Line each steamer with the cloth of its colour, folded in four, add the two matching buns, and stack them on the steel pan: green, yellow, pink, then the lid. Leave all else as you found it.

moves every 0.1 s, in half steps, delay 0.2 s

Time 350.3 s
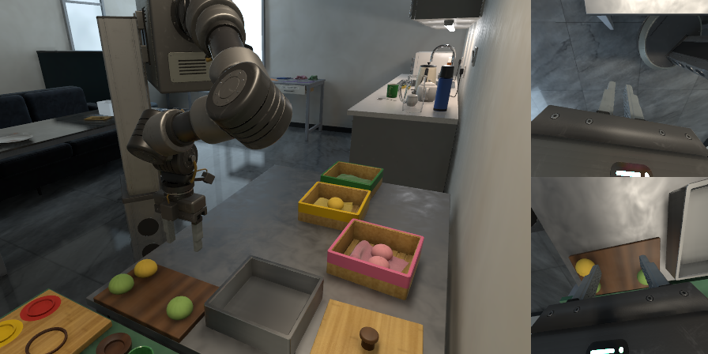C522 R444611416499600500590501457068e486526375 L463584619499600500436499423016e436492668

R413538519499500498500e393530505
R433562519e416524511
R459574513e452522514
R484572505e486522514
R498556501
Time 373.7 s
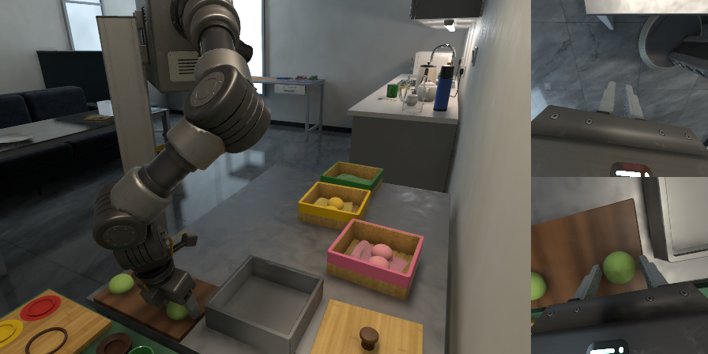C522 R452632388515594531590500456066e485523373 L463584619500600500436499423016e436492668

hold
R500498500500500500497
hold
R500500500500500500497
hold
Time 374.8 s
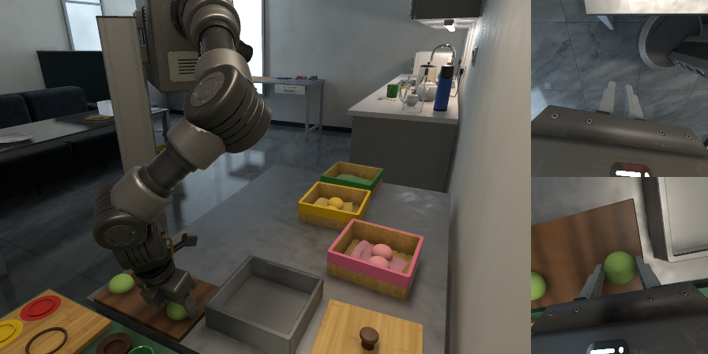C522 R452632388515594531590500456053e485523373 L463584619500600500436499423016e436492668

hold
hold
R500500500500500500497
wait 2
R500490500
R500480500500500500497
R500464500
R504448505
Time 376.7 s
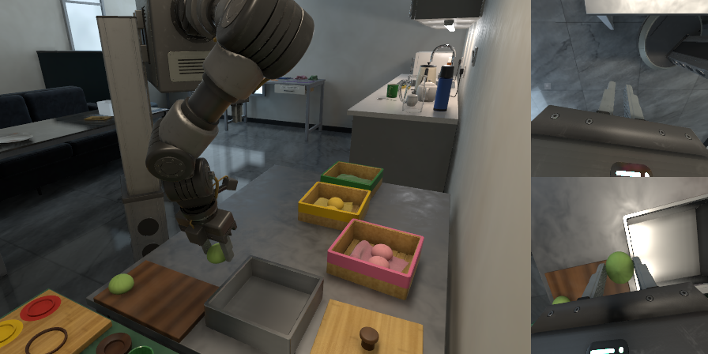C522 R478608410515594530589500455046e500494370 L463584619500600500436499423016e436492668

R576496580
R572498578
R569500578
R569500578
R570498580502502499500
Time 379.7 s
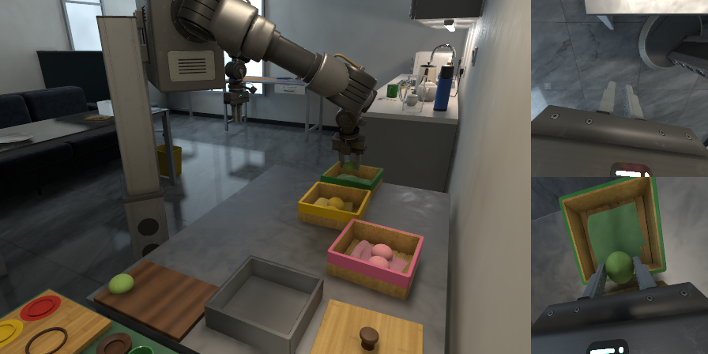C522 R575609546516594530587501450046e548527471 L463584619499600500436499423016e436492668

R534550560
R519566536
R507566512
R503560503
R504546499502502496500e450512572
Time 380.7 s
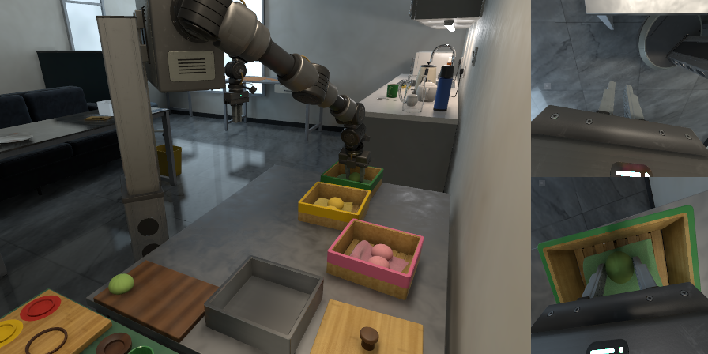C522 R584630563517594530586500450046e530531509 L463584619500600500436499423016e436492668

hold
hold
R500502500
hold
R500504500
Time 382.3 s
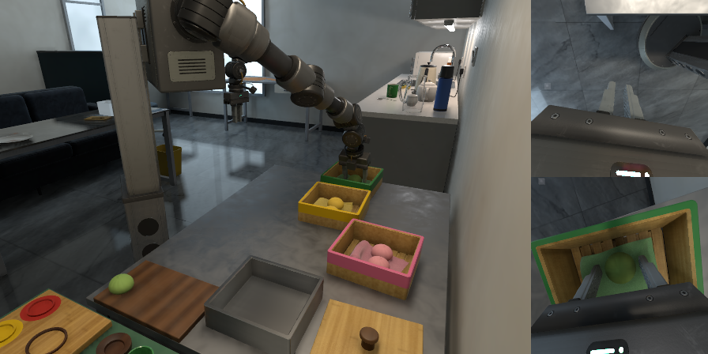C522 R584631562517594530586500450068e528532510 L463584619500600500436499423016e436492668

R500458497e566460441
R497442493
R490428475
R479424455e565458390
R468440436500498503500
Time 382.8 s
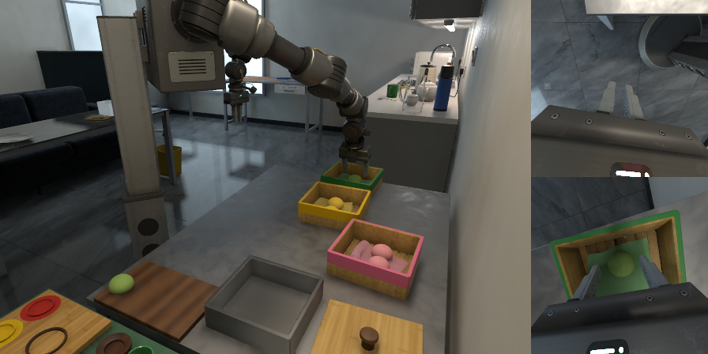C522 R583619560517594529586500449068e544522493 L463584619499600500436499423016e436492668

R461464421
R455486410498498501500
R451494405497498503500
R449498402
R446498399e503492399
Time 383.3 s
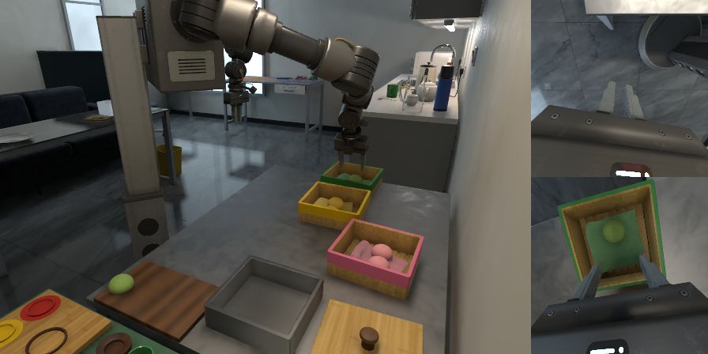C522 R573610540517594529587499451068e553518464 L463584619499600500436499423016e436492668

R442500397497500503500
R439502397497498503500
R438502401
R437502404498498504500
R437502407e476492416
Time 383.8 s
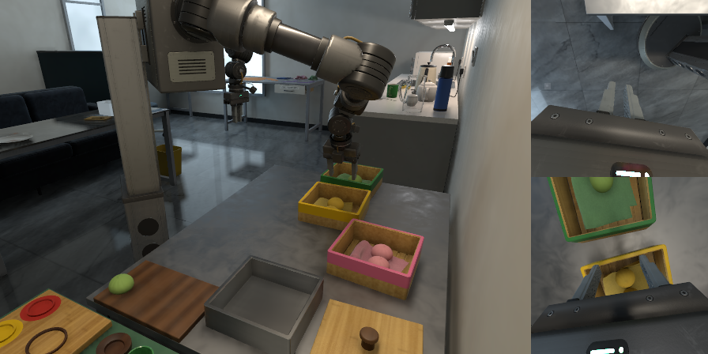C522 R558609513516595527587499452068e552517437 L463584619500600500436499423016e436492668

R437504410497500503500
R436502412
R436500412498498501500
R435500411498498501500
R434502412
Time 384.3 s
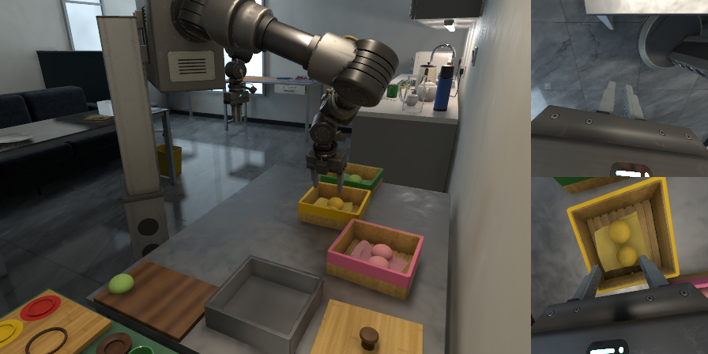C522 R542609489514596526588500452068e543515415 L463584619499600500436499423016e436492668

R434502412498500501500e448484421
R434500412498498501500
R435500417498498501500
R432500416
R432500419498500501500
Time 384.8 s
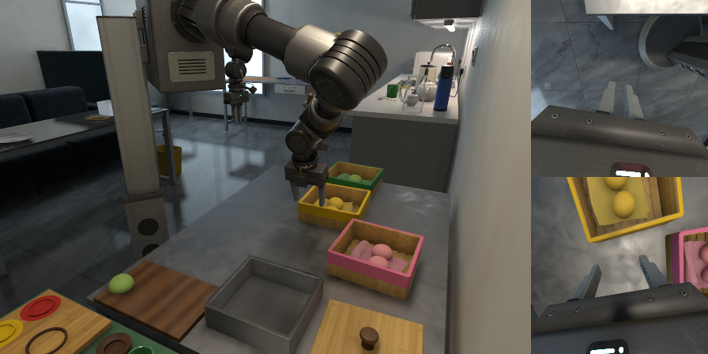C522 R523609463513596524588500453068e529511393 L463584619499600500436499423016e436492668

R429500419
R426500421498498501500
R420500424498498501500
R416500429
R416500432498500501500
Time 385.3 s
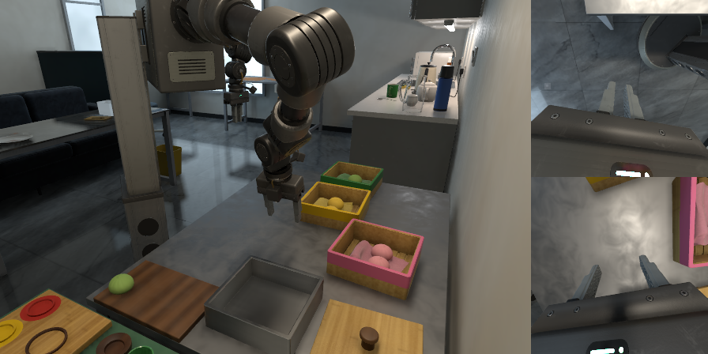C522 R502609442511597523589500454068e511502377 L463584619500600500436499423016e436492668

R414500433
R411500435498498501500
R411500438
R411500444
R409500448499500498500
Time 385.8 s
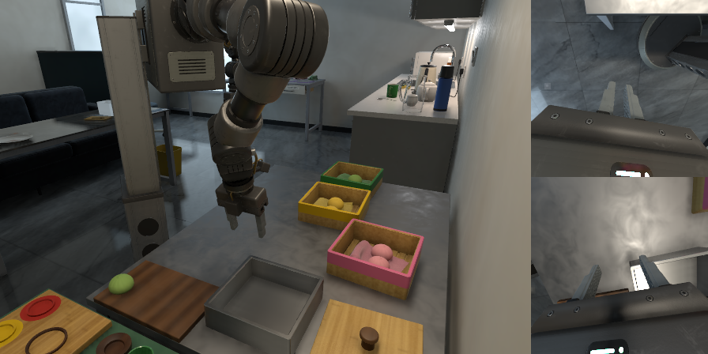C522 R481609426510597521589501455068e503499372 L463584619500600500436499423016e436492668

R407502449497500500500e468540495
R404502455e457544494
R395502459498500501500
R393504466497498500500
R391504470e425554497
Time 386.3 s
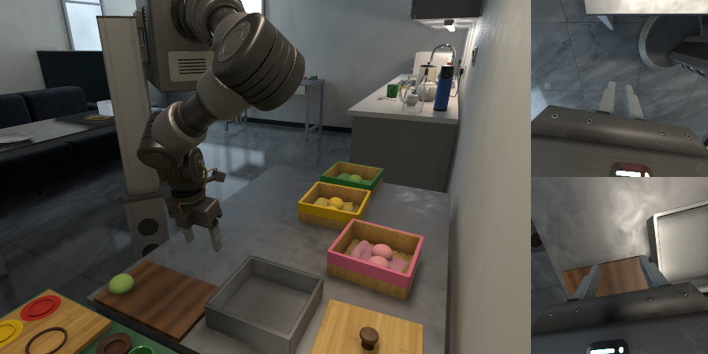C522 R453609412509597520590501455068e493510371 L463584619499600500436499423016e436492668

R390506476498500501500e414536493
R391508480497500503500e407524493
R395512485e405522497
R399520490e404520503
R419542496497498500500e421526510
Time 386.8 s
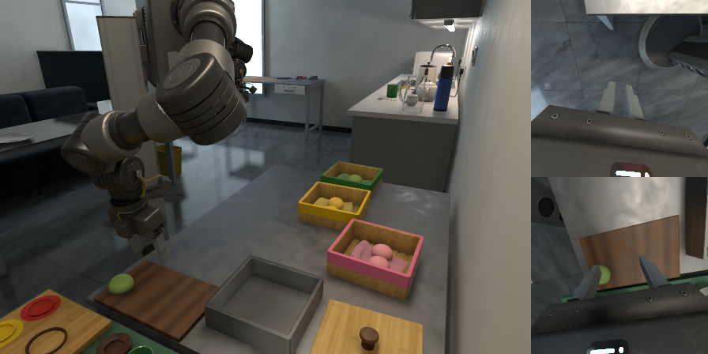C522 R424612407509598519590501456068e471520370 L463584619500600500436499423016e436492668

R442564498e444538520
R470574501498500501500
R490572500
R500556500
R500536500
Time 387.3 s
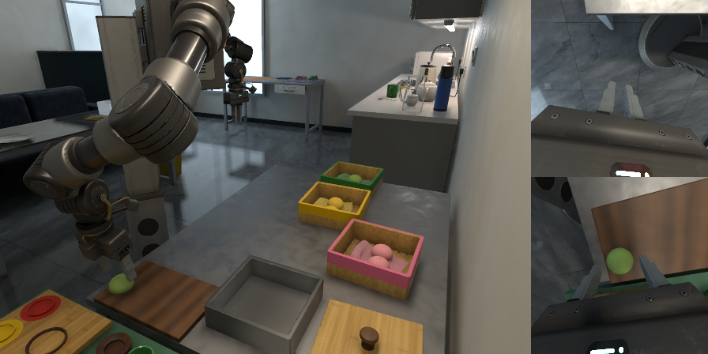C522 R413627406509598518590500457068e456529374 L463584619500600500436499423016e436492668

R500518500
hold
hold
hold
R500500500500500500497
hold
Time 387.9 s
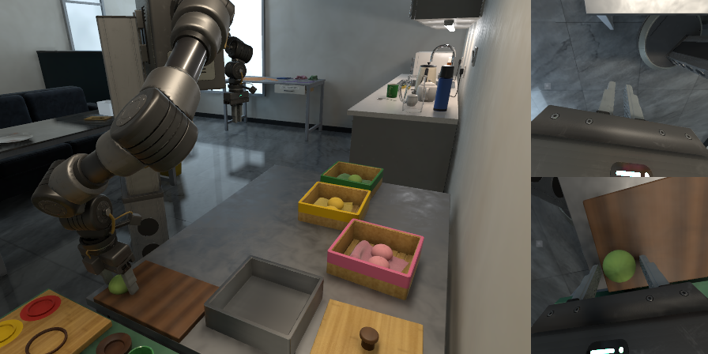C522 R413632406508598518590500457068e456532376 L463584619500600500436499423016e436492668

hold
R500500500500500500497
hold
R500500500500500500497
hold
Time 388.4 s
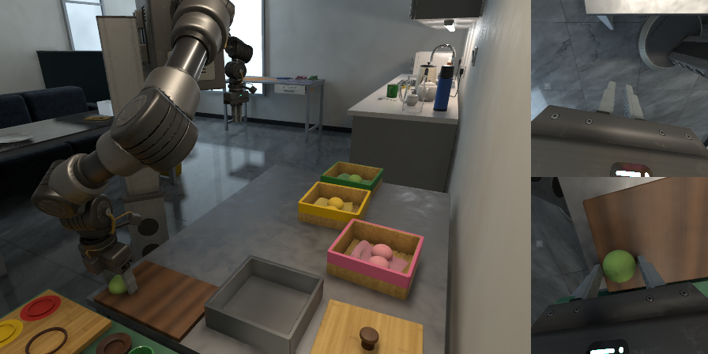C522 R413632406508598518590500457062e456532376 L463584619500600500436499423016e436492668

R500500500500500500497
hold
R500500500500500500497
hold
R500500500500500500497
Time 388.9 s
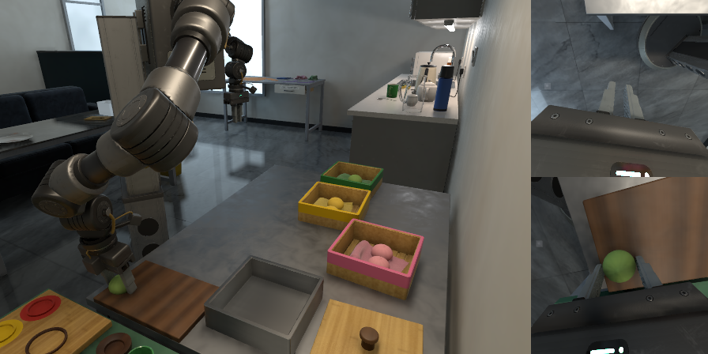C522 R413632406508598518590500457054e456532376 L463584619500600500436499423016e436492668

hold
hold
R500500500500500500497
hold
hold
R500500500500500500497
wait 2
R500492500
R500482500500500500497
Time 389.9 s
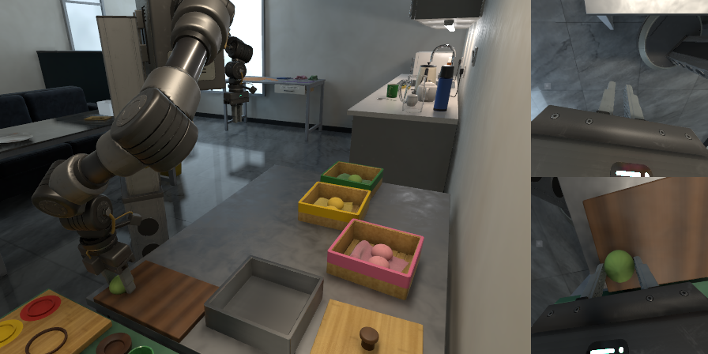C522 R413632406508598518590500457049e456532376 L463584619500600500436499423016e436492668

R502466499
R506452501
R516434500
R531426500
R554432500500500500497
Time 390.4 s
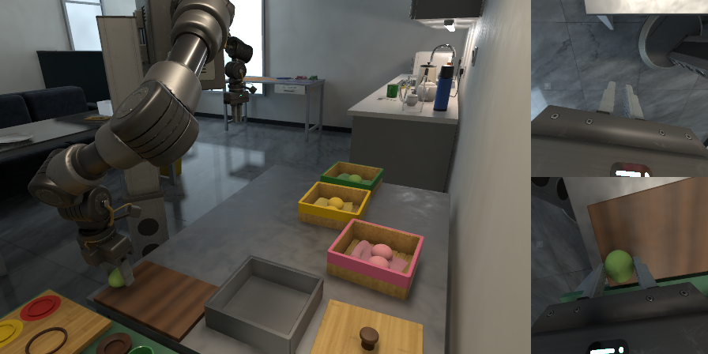C522 R414624406508598518590500457047e458526372 L463584619500600500436499423016e436492668

R575444503
R590466506502502499500
R597484511
R602492518
R607494521
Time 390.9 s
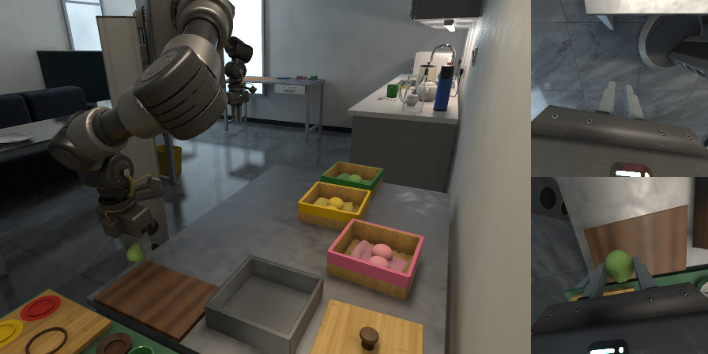C522 R434609408508598517590500456046e475514368 L463584619499600500436499423016e436492668

R610496527
R609496533500502500500
R604498536
R597498540
R593498545
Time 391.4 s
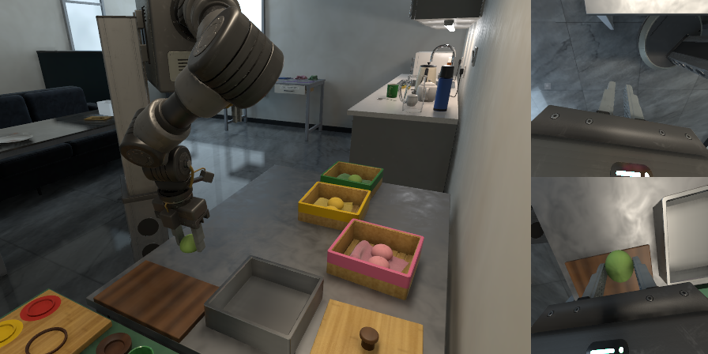C522 R463608415509598517589500455045e493502369 L463584619499600500436499423016e436492668

R592498549
R590500553501502502500
R588500557
R589500559
R586500561500500500500
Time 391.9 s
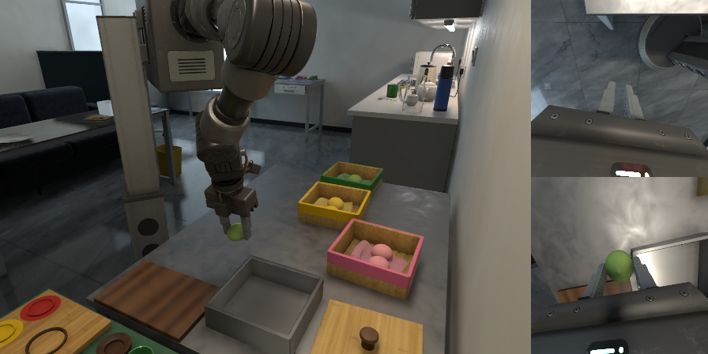C522 R485608428508598517589500454045e502497371 L463584619500600500436499423016e436492668

R584500566
R578500568
R575498570e542564538
R572500573500502500500e552566551
R569500575
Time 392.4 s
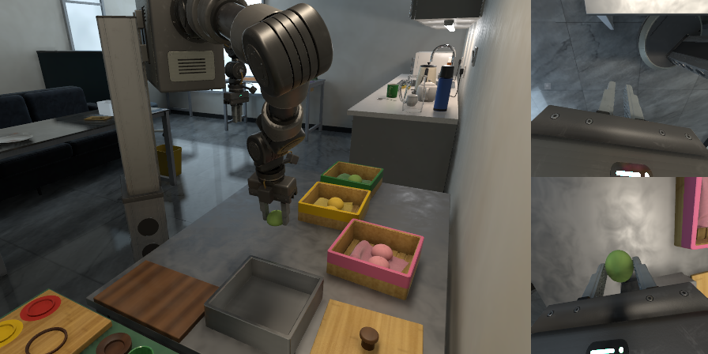C522 R507608445509598518589500454045e509509377 L463584619500600500436499423016e436492668

R566500581
R564500579
R564500582498502501500
R563500583
R564500585
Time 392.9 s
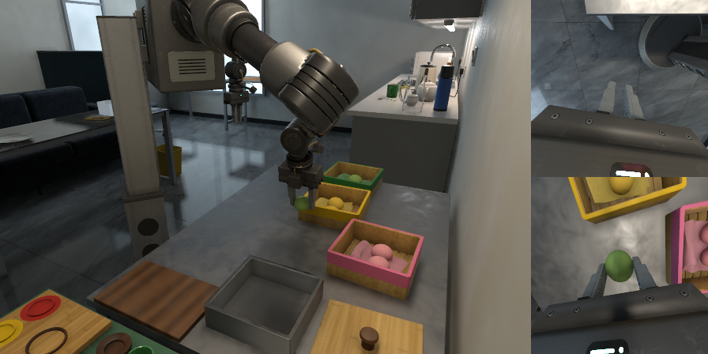C522 R526608466509598518588500453045e524524395 L463584619500600500436499423016e436492668

R564500585
R562500586e558508590
R561500584e558496590
R561498584500502500500e554486588
R558498587e543492591
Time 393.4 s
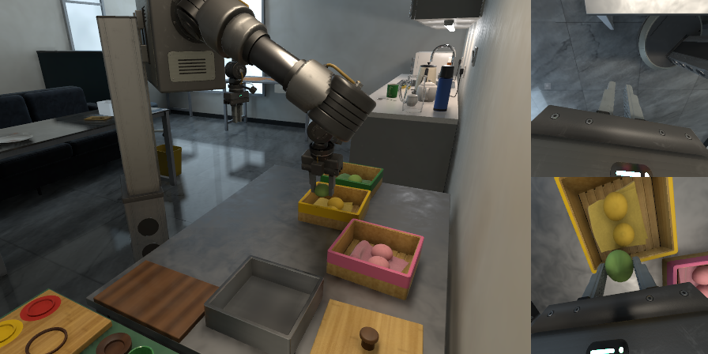C522 R543608489509598518588501452045e539530419 L463584619499600500436499423016e436492668

R558498590e533498592
R555502592e526502595
R554502595500502497500
R550502593
R549504595
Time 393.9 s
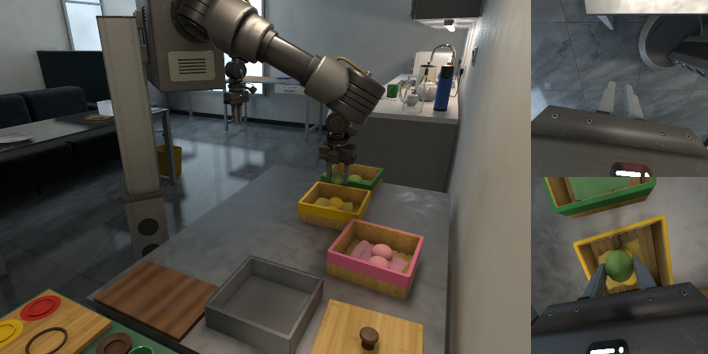C522 R559609515509598517587501451045e547529444 L463584619499600500436499423016e436491668

R549504592
R545508590
R544522588
R541538582500502500500
R527556555
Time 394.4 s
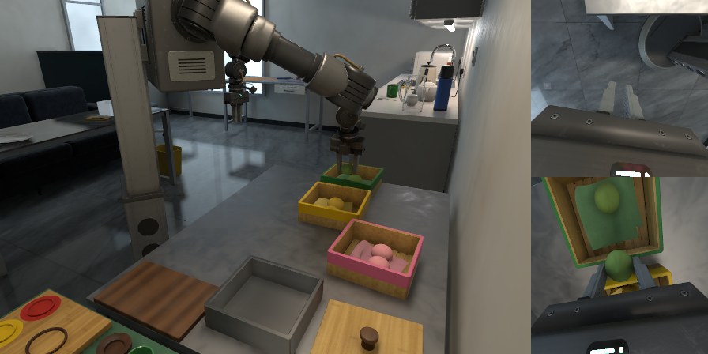C522 R572611540509598517587501451045e548528472 L463584619499600500436499423016e436491668

R513566528
R503568507
R503558500
R500544497
R499528498
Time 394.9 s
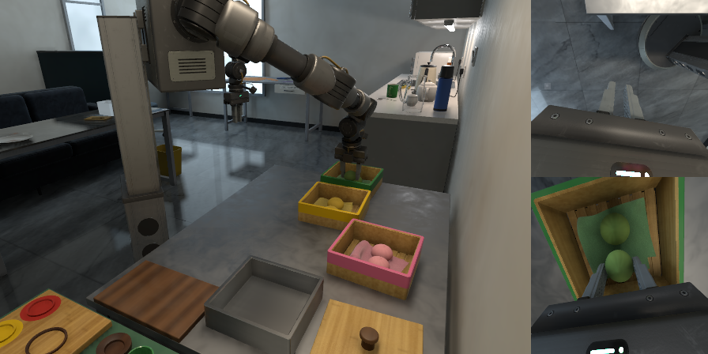C522 R576626549509598517587501450045e540532490 L463584619500600500436499423016e436491668

R500514500
hold
hold
hold
R499500498500500500518
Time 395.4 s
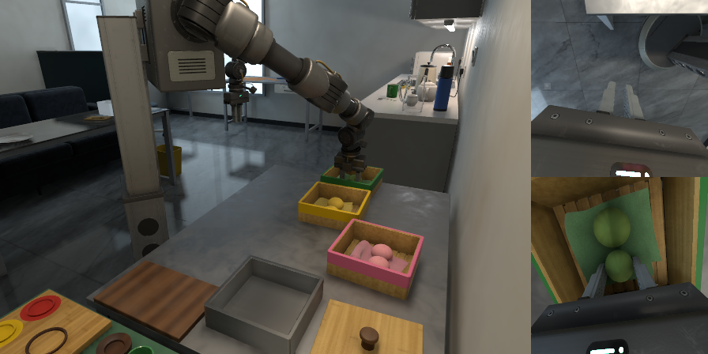C522 R576631549509598517587501450045e538533492 L463584619500600500436499423016e436492668

hold
R500500500
hold
hold
hold
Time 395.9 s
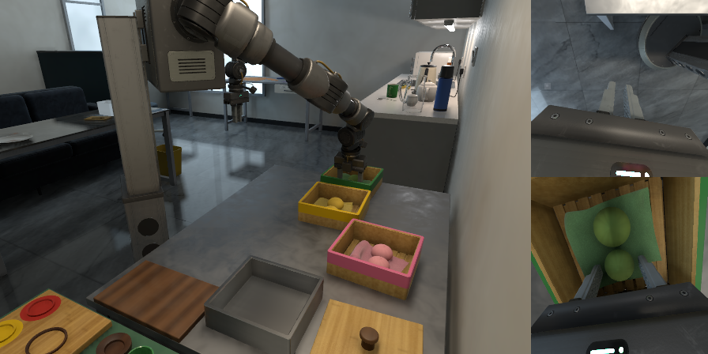C522 R576631548509598517587501450063e538533492 L463584619499600500436499423016e436492668

R500488500
R500474500
R500454497497500500500
R496442495496498501500
R496446495496492501500
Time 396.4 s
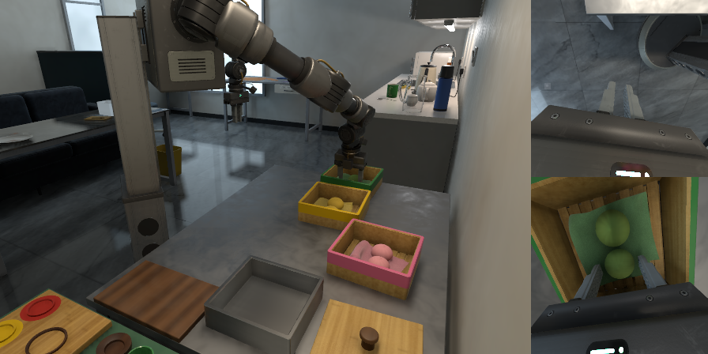C522 R576626548510598516587500450063e541531489 L463584619499600500436499423016e436492668

R495460494496484501500
R494468492493474501500
R492474491492464499500
R490480490492460499500
R489486486490462500500
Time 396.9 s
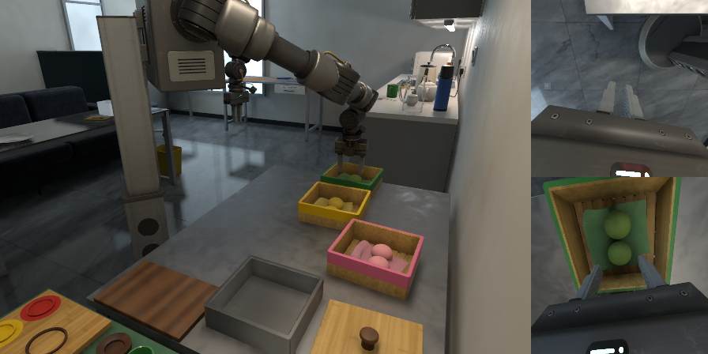C522 R575615547507599513594497467063e545526486 L463584619499600500436499423016e436492668

R491488486492462499500
R490490488493462501500
R490496488493460501500
R493498488494462499500
R492500491497462500500
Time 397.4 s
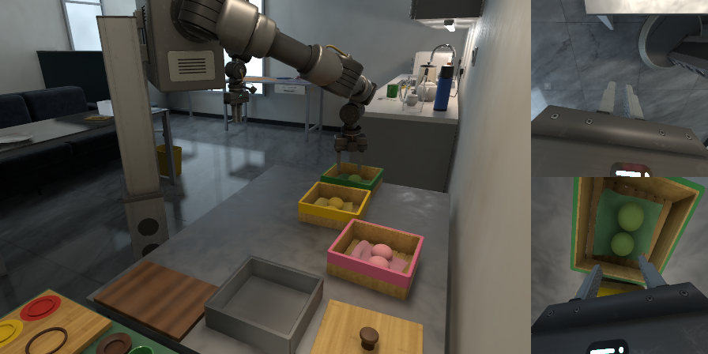C522 R572612543504600507600496503063e547522486 L463584619499600500436499423016e436492668

R493500488497460500500
R493500488497460500500
R492500491496462501500
R492500491496462501500
R494500489497462500500
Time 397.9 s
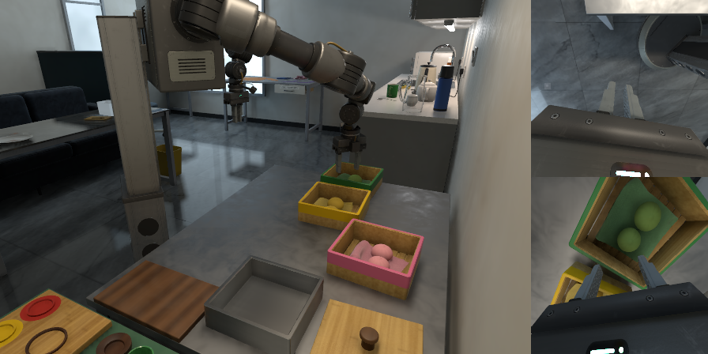C522 R570612540502600505592496539063e548520485 L463584619499600500436499423016e436492668

R494502489497460500500
R494502489497460500500e507486502
R494502489497462500500
R496502488497462500500
R494502489496462501500
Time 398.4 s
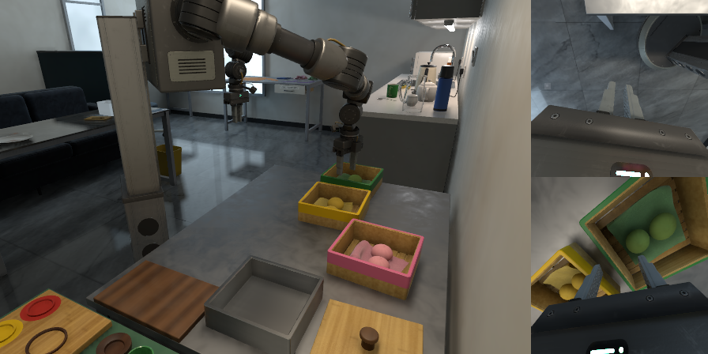C522 R569612538501600503572498569063e550517484 L463584619500600500436499423016e436492668

R495502491497466500500
R498502494498474501500
R499502496498484501500
R499500498500492500500
R499500498
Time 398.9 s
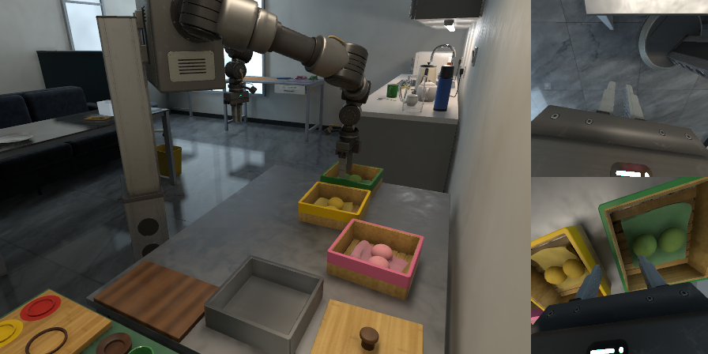C522 R568613536500600500551500586063e550516484 L463584619500600500436499423016e436492668

hold
hold
R502506499500500500462
R502512499
R502522496497500500500
R503532495
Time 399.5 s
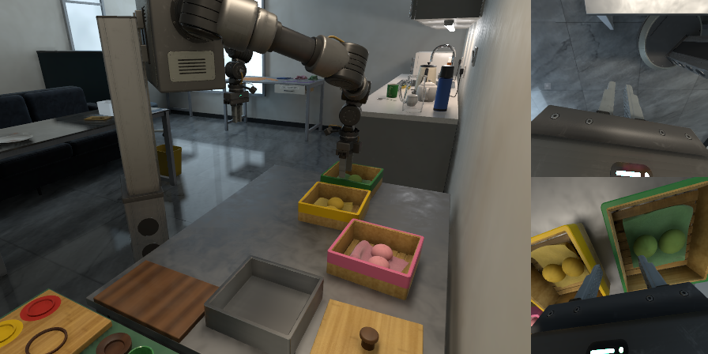C522 R568614535500600501550499587063e550517484 L463584619500600500436499423016e436492668

R502538499
R502540499
R502538499
R499536498
R500526500
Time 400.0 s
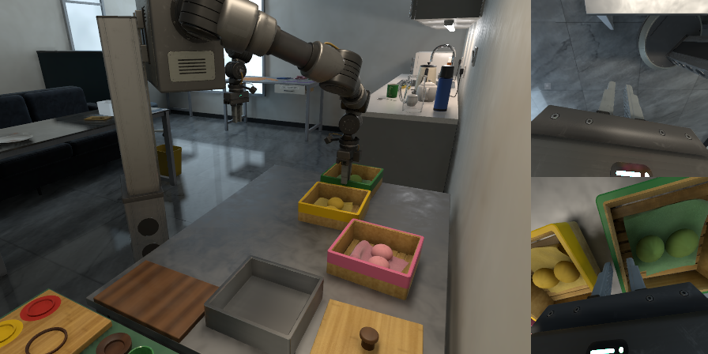C522 R568623535500600500550501587025e546523488 L463584619499600500436499423016e436492668

R500516500
R500508500
hold
hold
hold
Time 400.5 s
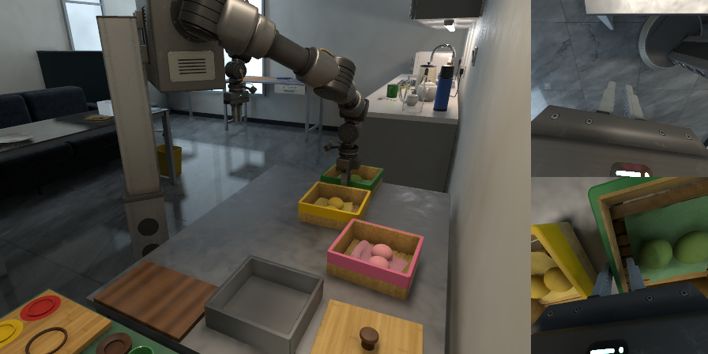C522 R568628535500600500550500587025e544525490 L463584619500600500436499423016e436492668

R500498500500500500474
hold
hold
hold
hold
hold
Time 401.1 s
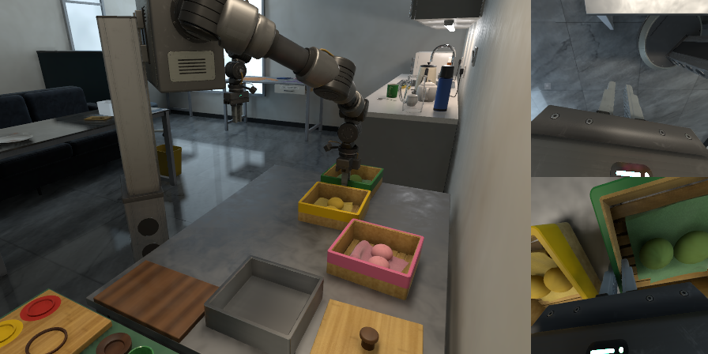C522 R568628535500600500550500587009e544525490 L463584619500600500436499423016e436492668

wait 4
R499496498
R499490498
R500480497
R500470500
R500460497
R497450497
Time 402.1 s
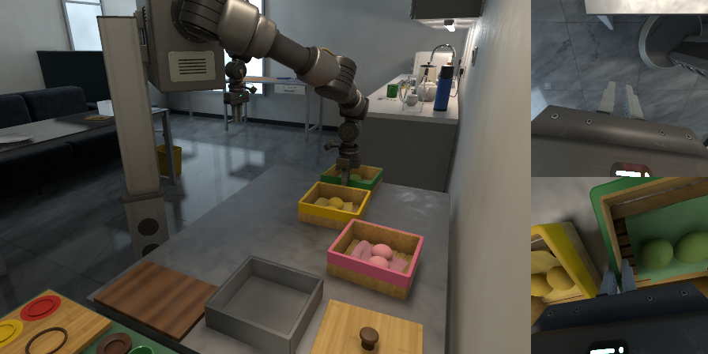C522 R568625534499600498550502587009e545523489 L463584619499600500436499423016e436492668

R499446496
R497448497
R499450496
R497452497
R499458496
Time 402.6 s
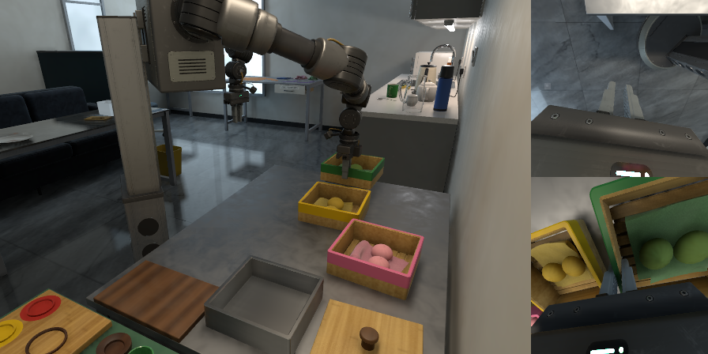C522 R568613533500600499550501587009e551516483 L463584619499600500436499423016e436492668

R499466498
R499476498
R500484500
R500492500
R498494501503500497500
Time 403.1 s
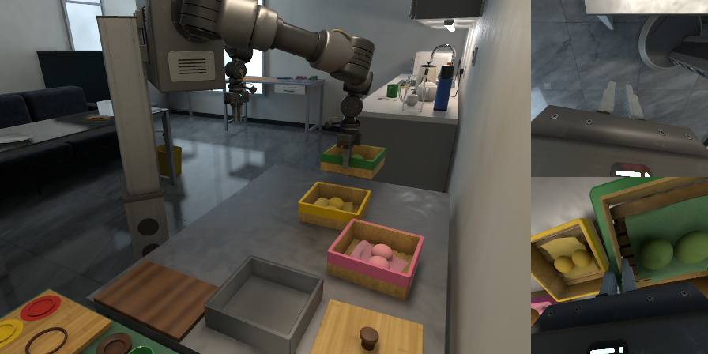C522 R567605532499600499550502587009e553512480 L463584619499600500436499423016e436492668

R498496501
hold
R500498500504500499500
R497498497
R494496489
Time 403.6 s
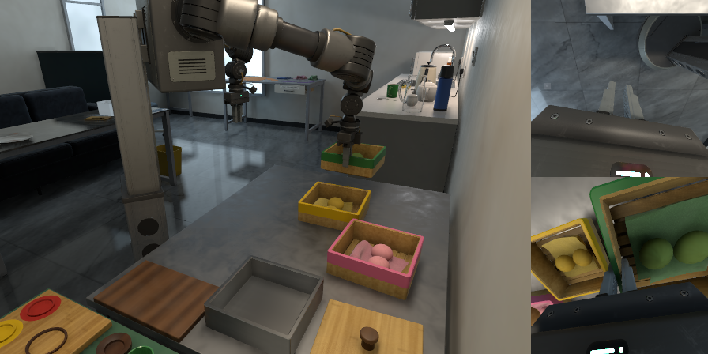C522 R567604532500600499550501587009e553512479 L463584619499600500436499423016e436492668

R491496479
R485496469
R477496456e511494450
R474496446503498497500e513486443
R470496434e513482433
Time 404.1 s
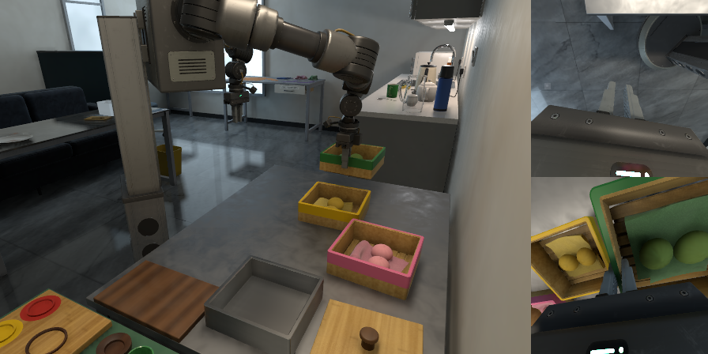C522 R565604527500600500550500587009e554512471 L463584619499600500436499423016e436492668

R462496425e508488424
R460494419503498500500
R461496421
R461496421
R462496418503498500500
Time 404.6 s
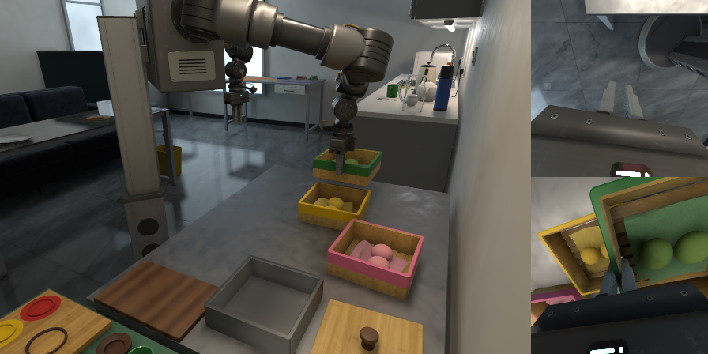C522 R555604506501600501548499587009e556509451 L463584619499600500436499423016e436492668

R462496418
R460498419
R462498422502500499500
R463498419502498499500
R463498419
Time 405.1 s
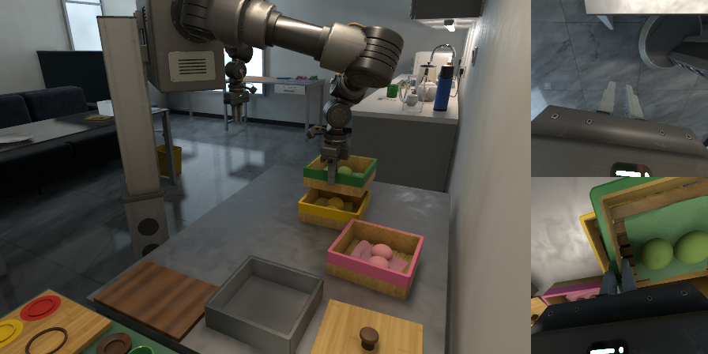C522 R546604486500600501548499588009e552509429 L463584619499600500436499423016e436492668

R463496419
R463498419
R463498419502498499500
R463498419
R462498418
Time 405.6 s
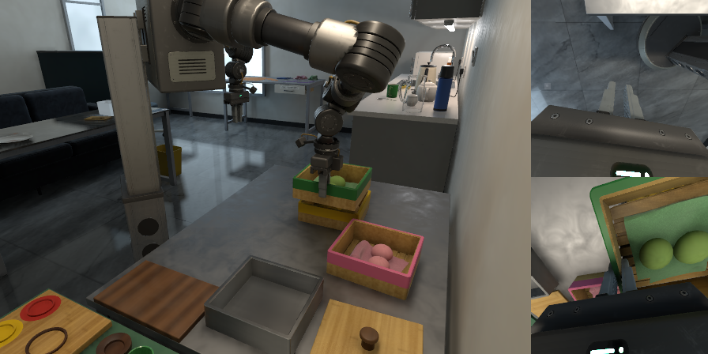C522 R536604465501600501547499588009e542507408 L463584619499600500436499423016e436492668

R463498419
R464498418
R464498418
R466498420502498499500
R466496420
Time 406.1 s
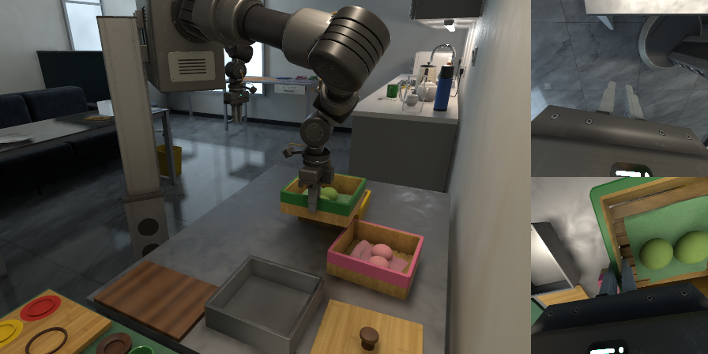C522 R526604443501600501546499589009e526502387 L463584619499600500436499423016e436492668

R465496423
R469498430
R474498439
R479498452
R485498463
